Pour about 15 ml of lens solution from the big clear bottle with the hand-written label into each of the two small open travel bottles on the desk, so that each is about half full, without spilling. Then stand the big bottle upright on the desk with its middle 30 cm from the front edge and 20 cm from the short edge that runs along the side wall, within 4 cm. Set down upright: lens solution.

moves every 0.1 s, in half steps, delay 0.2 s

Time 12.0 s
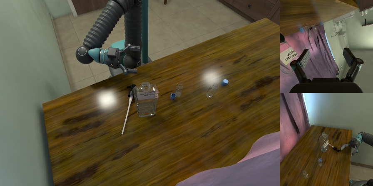C556 R492619377599507491511470595096e484591461

hold
R500498497497498503500
R502496496492496506500
R502494493486492514500
R502490490479486519500
R505486483473482524500
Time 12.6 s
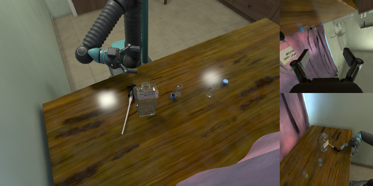C556 R492619376599510492510474596096e484591461

R506482479465480530500
R507478477461478534500
R507478474459476535500
R509478470461474537500
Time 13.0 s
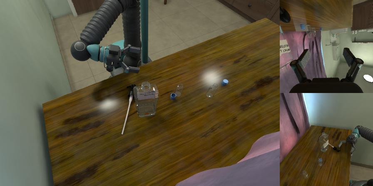C556 R493616373596529501499497600096e481590458

R509476470461474537500
R508476468458476537500
R509476467458476537500
R511476466459476535500
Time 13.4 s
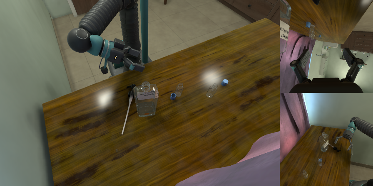C556 R494611367586551507481520596096e478590454

R510476464459474535500
R508476465458474537500
R508478465458476537500
R508478465459476535500
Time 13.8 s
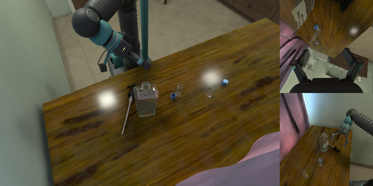C556 R497606359566575501453541578096e476590450

R508480465459476535500
R506482467458476537500
R506482469458476537500
R506484469458474537500
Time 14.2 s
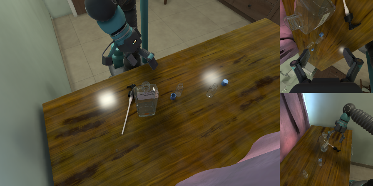C556 R498601352545588486429545554096e476590448

R506486469458474537500
R506488472458476537500
R506492472459476535500
R504494476459476535500
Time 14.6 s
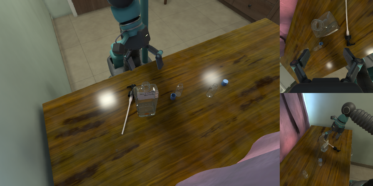C556 R500598346525590465410536526096e476590451

R502496477459476535500
R502498483464478532500
R500502487470482527500
R501502492475486520500
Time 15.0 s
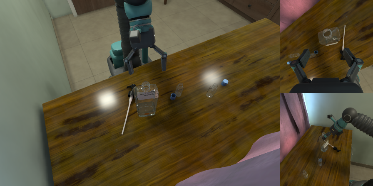C556 R500597341513583445402518504096e474590458

R501502494481490515500
R500502497489494509500
hold
hold
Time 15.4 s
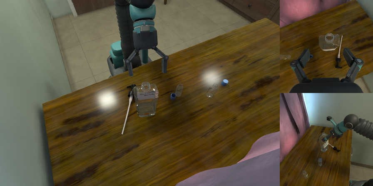C556 R501597339507573432400502491096e471591464

hold
R497504497
R495510491
R493520482
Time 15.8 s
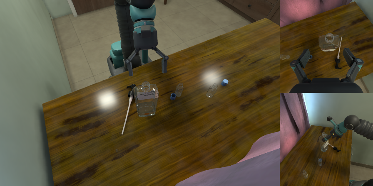C556 R501597339507572431400500490096e471591465

R494526477
R495532471
R499536467
R502536468
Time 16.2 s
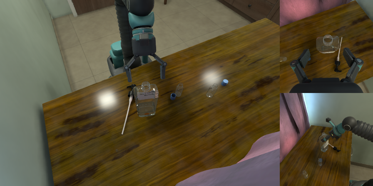C556 R499602335507572431400500490096e472591464

R501530473
R501520479
R500514484
hold
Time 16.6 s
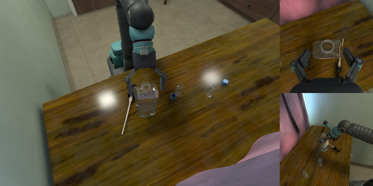C556 R500608329507572431400500490096e473591460

hold
hold
R500500500500500500476
hold
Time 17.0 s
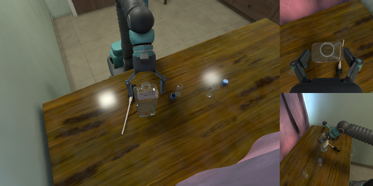C556 R500610327507572431400500490096e474590458

hold
hold
hold
hold
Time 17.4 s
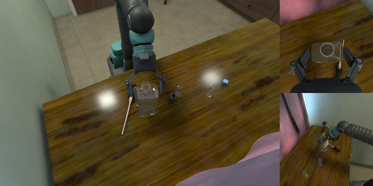C556 R500610327507572431400500490095e474590458

hold
hold
hold
R500502500500500500492
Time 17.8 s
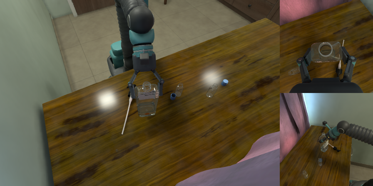C556 R500610327507572431400500490079e474590458

hold
hold
hold
hold
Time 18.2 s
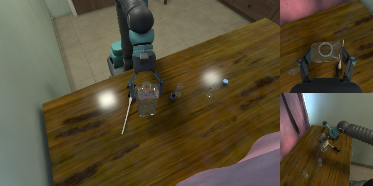C556 R500610327507572431400500490079e474590459

hold
hold
R503490500
R503478500500500503500
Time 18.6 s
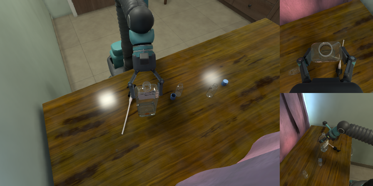C556 R500610327507572431400500490079e474590459

R506468501496498508500
R510466502493494513500
R513474503489492519500
R514480504486490524500
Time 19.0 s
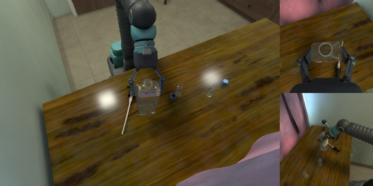C556 R501605327505571430401496489079e474590458

R515488503484488528500
R517492505484486528500
R515496503484486528500
R514498504483486529500
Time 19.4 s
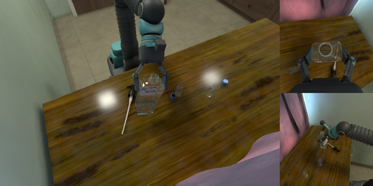C556 R504602328498564423404477483079e472591459

R515500506484486531500
R517502505484486531500
R515502503485486530500
R514504504484488528500
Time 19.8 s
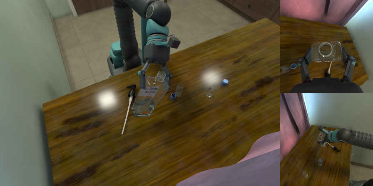C556 R507602329494553415414455478079e469591462

R515506506483488529500
R517506505484486531500
R517506505484486531500
R515508506484486531500
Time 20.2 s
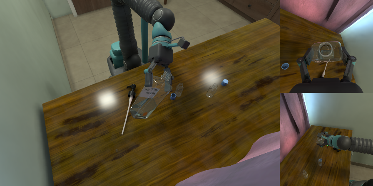C556 R510603330491542410426437477079e467592465

R517508505484486531500
R517510505484488531500
R518512506483488529500
R516512507483486529500
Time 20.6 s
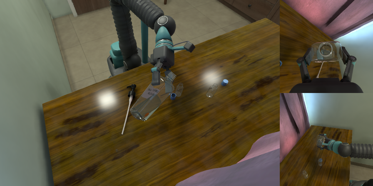C556 R513604330493530405444420479079e464592466

R516512507484486531500
R516514507484486531500
R518516506484486531500
R519518508484488531500
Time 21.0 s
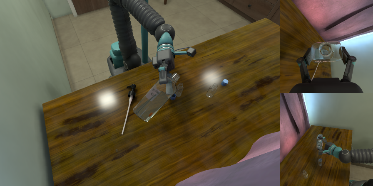C556 R517607332498515401468406487079e462593468

R518520509484488528500
R518522509486488527500
R518524509488490523500
R516524510489492519500
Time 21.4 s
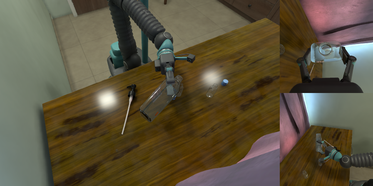C556 R521611334505504400489401496079e461593468

R513524510493494513500
R510522510496496508500
hold
R501504502
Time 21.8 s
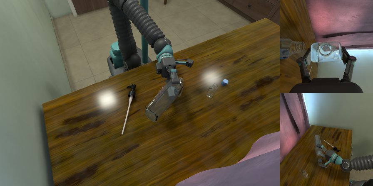C556 R524616336510498401502400502079e461593468

hold
hold
hold
hold
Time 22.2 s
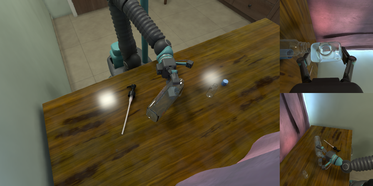C556 R525618336511498401502400502079e461593467

hold
hold
hold
hold
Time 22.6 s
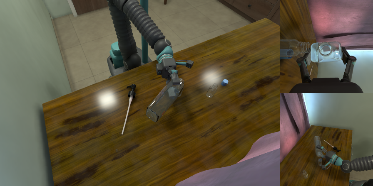C556 R524618336511498401502400502079e461593467

hold
hold
hold
hold
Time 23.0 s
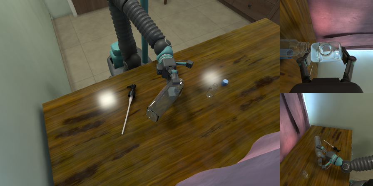C556 R524617336511498401502400502079e461593467

hold
hold
hold
hold
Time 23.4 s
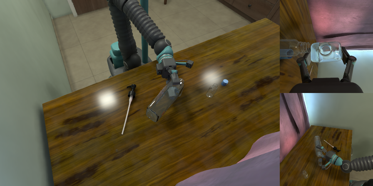C556 R524618336511498401502400502079e461593467

hold
R500502500497500503500
R500506500495500504500
R500508500495500504500
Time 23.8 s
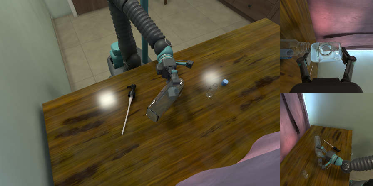C556 R524617336511498401502400502079e461593467

R500508500495500504500
R501508502495500504500
R501506502495500504500
R500500500495500504500
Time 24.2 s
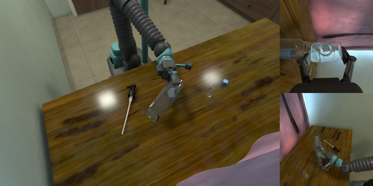C556 R525619336511495401505400506079e462592467

R500500500495500504500
R500498500494500502500
R501498502494500502500
R500496500495500504500
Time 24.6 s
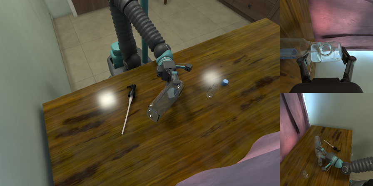C556 R525620336511492401508401509079e462592466

R500496500495500504500
R500496500495500504500
R501498502495500504500
R501498502495500504500
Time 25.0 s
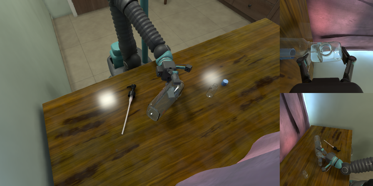C556 R525619337511489401510401512079e463592465

R501498502
R500496500497500503500
hold
hold
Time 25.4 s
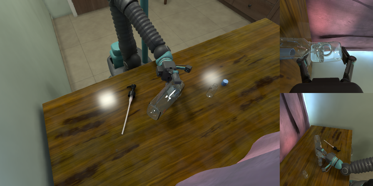C556 R525619337511487402512402515079e463592465

hold
hold
hold
hold
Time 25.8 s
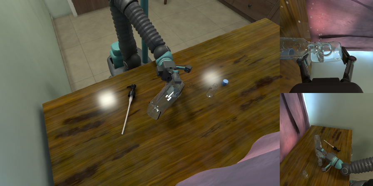C556 R525619337511486402512402515079e463592465

R500500500
R499502498505500496500
R499504498509500492500
R499502498512500490500
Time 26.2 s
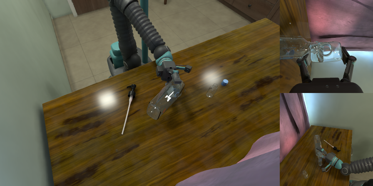C556 R525619337511486402512402515079e463592465

R499502498512500490500
hold
R500500500
R500500500500500500500
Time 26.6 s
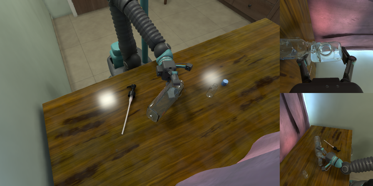C556 R525619336511494401505400507079e462592466

hold
hold
R500490500
R500480500
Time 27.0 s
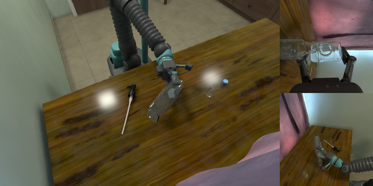C556 R525620336511494401505400506079e462592466

R501468502
R503460500
R510448500502500499500
R519444498502502499500
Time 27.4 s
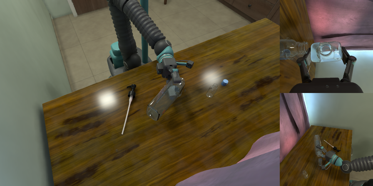C556 R525615336511494401505400506079e461593467

R536444500502502499500
R553452498503504497500
R567472500503504497500
R576498498502504499500
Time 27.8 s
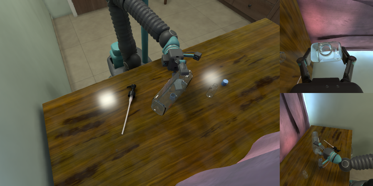C556 R530604336509496401504400504079e461592466

R574520499497504500500
R568534499498504501500
R558540499497504503500
R550544498
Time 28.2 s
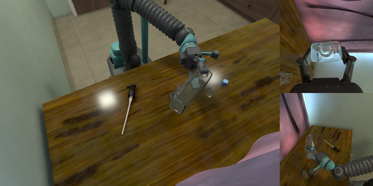C556 R545604336506497400503400503079e467591456

R536544500497502503500
R523538500
R513530500
R506522501
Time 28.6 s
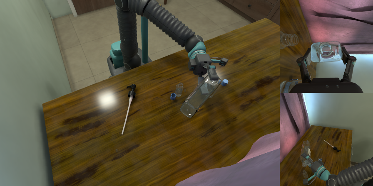C556 R554612336504496400505400505079e476590448

R502512499
R500504500
hold
hold
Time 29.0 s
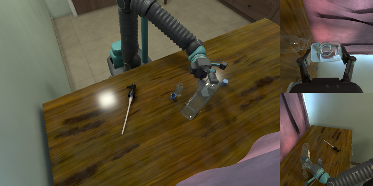C556 R556617336503495400505400505079e479590447

hold
hold
hold
hold
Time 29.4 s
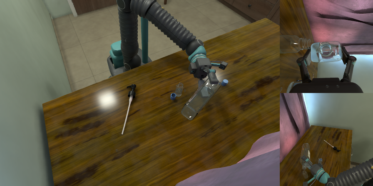C556 R556617336503495400505400505079e479590447

hold
hold
hold
R502502499497500503500
